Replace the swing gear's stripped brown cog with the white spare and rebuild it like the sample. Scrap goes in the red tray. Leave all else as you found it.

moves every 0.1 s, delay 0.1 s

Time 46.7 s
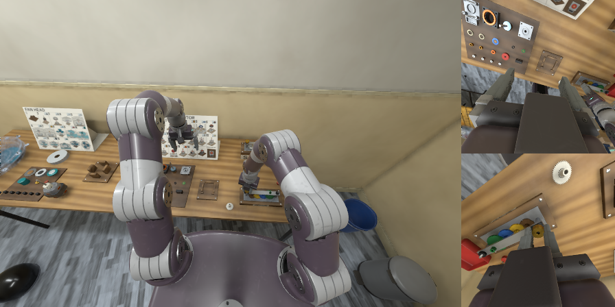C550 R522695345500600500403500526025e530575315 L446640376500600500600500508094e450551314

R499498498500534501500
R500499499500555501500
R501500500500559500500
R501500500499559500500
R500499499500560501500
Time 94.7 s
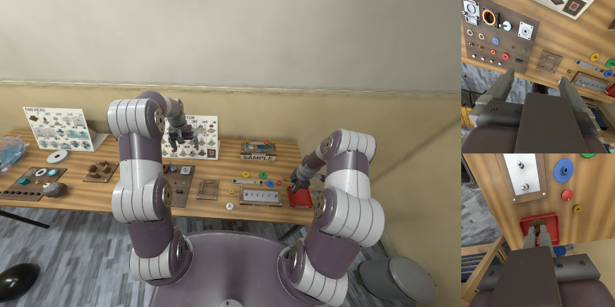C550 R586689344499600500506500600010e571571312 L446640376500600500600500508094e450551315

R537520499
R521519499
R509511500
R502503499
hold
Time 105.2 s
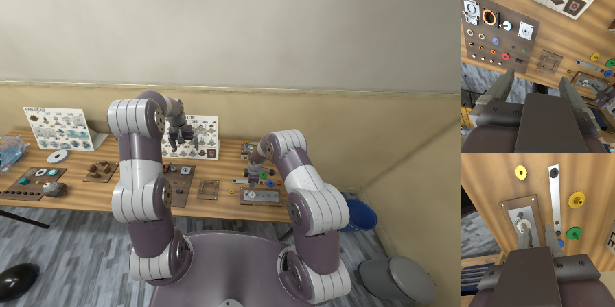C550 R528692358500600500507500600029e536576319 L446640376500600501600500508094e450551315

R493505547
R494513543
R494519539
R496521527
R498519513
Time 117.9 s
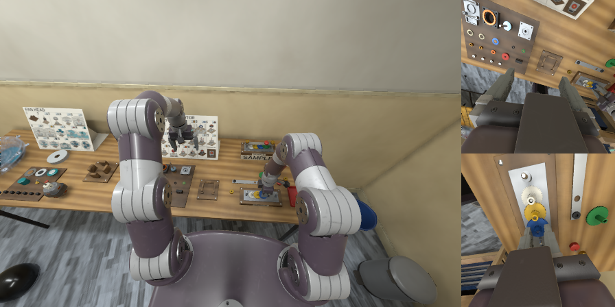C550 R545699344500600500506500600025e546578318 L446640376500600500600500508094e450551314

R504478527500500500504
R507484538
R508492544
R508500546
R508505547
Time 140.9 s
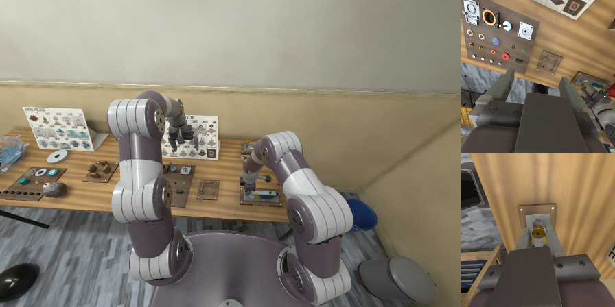C550 R522694345500600500482500598032e531575314 L446640376500600500600500508094e450551315

R501499499501440499500
R500499499501440500500
R500499499500441500500
R501500499500449499467
R501500499500489500500
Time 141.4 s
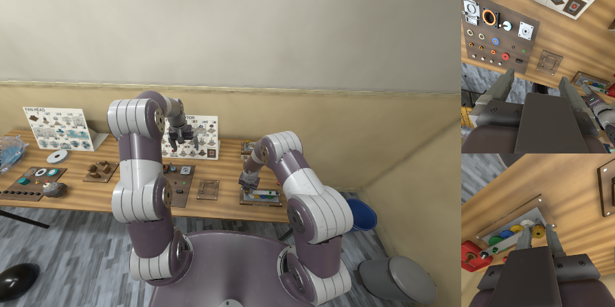C550 R522694345500600500404500528032e531574314 L446640376500600500600500508094e450551315

R500499499500534501500
R500499499500556501500
R501499499500560500500
R501499499500560500500
R501499499500560501500
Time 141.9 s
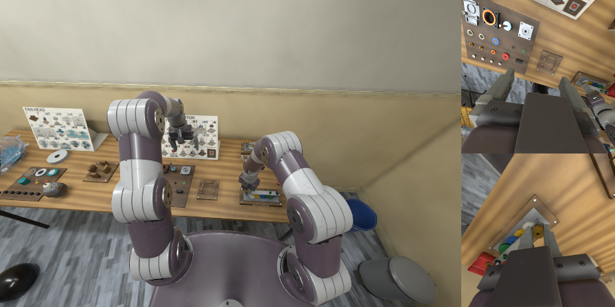C550 R522694345500600500428500569024e531575314 L446640376500600500600500508094e450551314

R501499499500559501500
R501499499500559501500
R501499499500559500500
R501499499500559500500
R501499499500559501500
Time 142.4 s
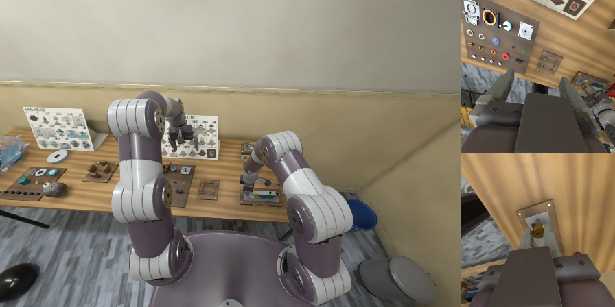C550 R522694345500600500519500598024e531575314 L446640376500600500600500508094e450551314

R501499499500560501500
R501499499500560501500
R501499499500560501500
R501499498500559501500
R500499498500560501500
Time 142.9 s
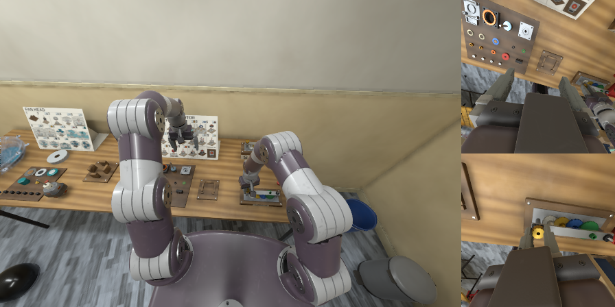C550 R522694345501600501599499516024e531575314 L446640376500600500600500508094e450551314

R500499498500559502500
R500499498500560502500
R500499499500560501500
R500499499500560501500
R500499499500559501500
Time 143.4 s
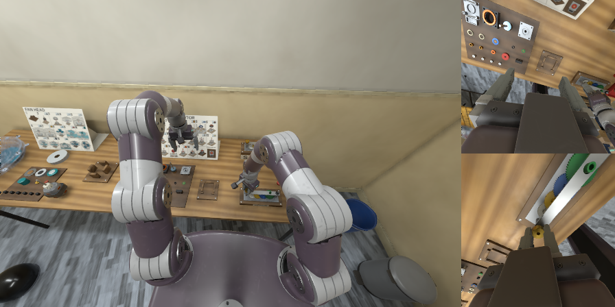C550 R522694345500600500567500426024e531575314 L446640376500600500600500508094e450551314

R500499499500560501500
R500499499500560501500
R500499499500560501500
R500499499500559500500
R500499499500556500500
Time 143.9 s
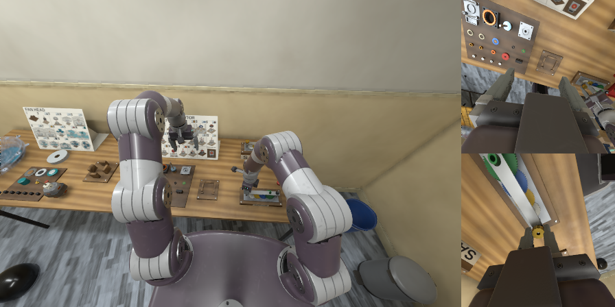C550 R522694345500600500454500411024e531575315 L446640376500600500600500508094e450551315

R500499499500535501500
hold
hold
R500499499500500500500
hold
hold
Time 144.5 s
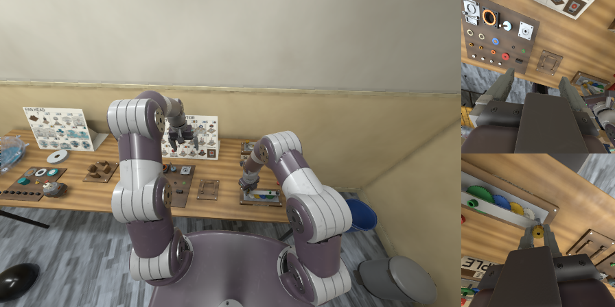C550 R522694345500600500415500447024e531575315 L446640376500600500600500508094e450551315

R500499499500476500510
R500499499500451500509
R500499499500441500500
R501500499500441500500
R501500499501440500500
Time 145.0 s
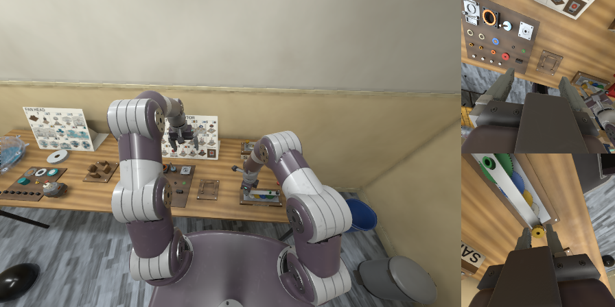C550 R522694345500600500457500410033e531575315 L446640376500600500600500508094e450551315

R501499499501441500500
R501499499500441499500
R500499499500440499500
R500499499500441500500
R501499499500440500500
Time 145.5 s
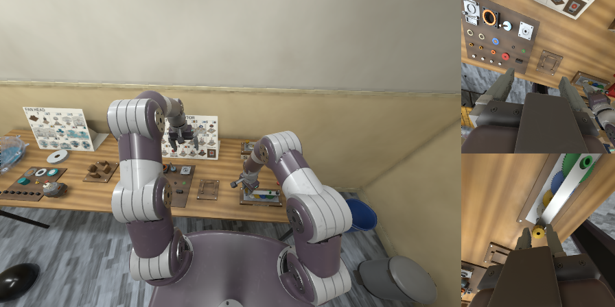C550 R522694345500600500570500429033e531575315 L446640376500600500600500508094e450551315

R501499499500441499500
R500499499500441499500
R500499499500440500500
R501499499500440500500
R501500499501440500500
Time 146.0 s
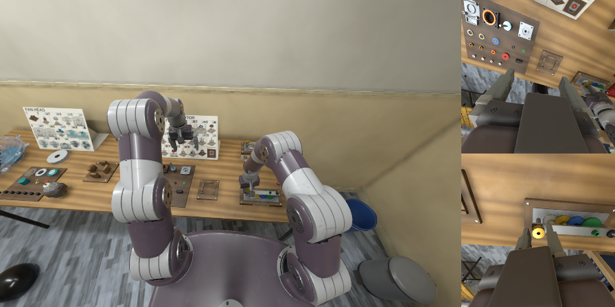C550 R522694345500600500595500530033e531575315 L446640376500600500600500508094e450551315

R500500499501440499500
R500499499501441499500
R501499499500440499500
R501499499500440499500
R501499499500441500500
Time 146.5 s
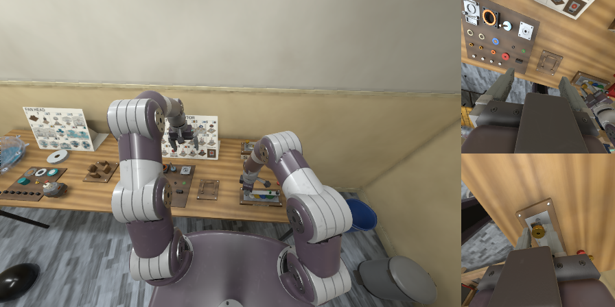C550 R522694345500600500515500599033e531575315 L446640376500600500600500508094e450551315

R500499499500441500500
R500499499501440500500
R500499499501440500500
R501499499500441499500
R501499499500441499500
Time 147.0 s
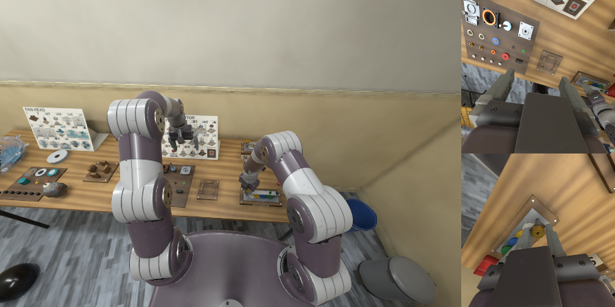C550 R522694345500600500418500558033e531575315 L446640376500600500600500508094e450551315

R501499499501449500467
R501500499501489500500
R500500499500534500500
R500500499500556501500
R500500499500560501500
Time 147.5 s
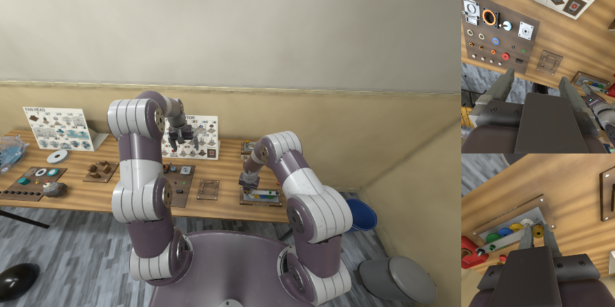C550 R522694345500600500409500541024e531575315 L446640376500600500600500508094e450551315

R500500499500560501500
R500500499500560501500
R500500499500560501500
R500500499500560501500
R500500499500559501500
